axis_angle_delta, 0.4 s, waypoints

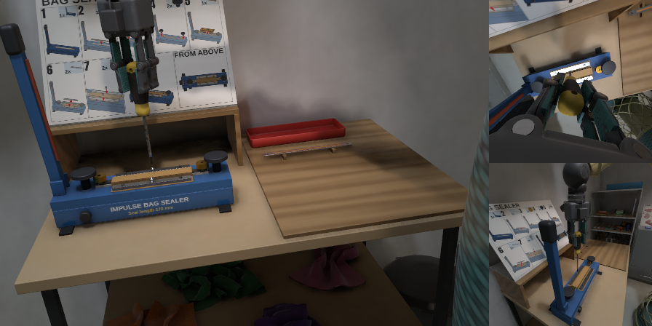R 816 -37 253, -1 -1 -100, -94 -35 1, 31. Base. Camera 80 422 435, 66 -64 -40, -72 -69 -7

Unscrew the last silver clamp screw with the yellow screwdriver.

rotation: 0.00 -0.01 -1.00 54.6; gripper: 0.0
base: 0.0 0.0 0.1
